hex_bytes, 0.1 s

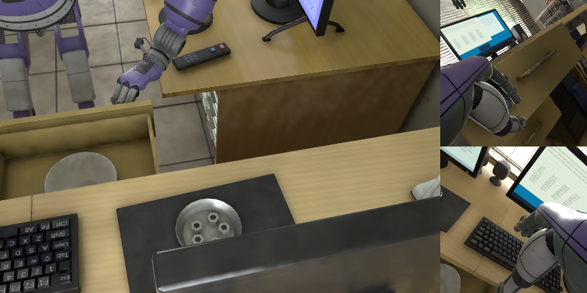R -326 442 455, 0 100 0, 22 0 -97, 96, tips 15 -12 123, 21 106 124, 4 106 125, -13 107 122. L -209 818 718, -29 78 -56, 36 63 69, 21, tips 15 -29 124, 21 -64 126, 4 -65 125, -12 -64 121. Camera 853, 3 80 60, 100 -4 0

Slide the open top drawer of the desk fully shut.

80080080080080080000080080080080080080080080080080080080074975B8968437B17A3CA9800800800800800800800800800800800800
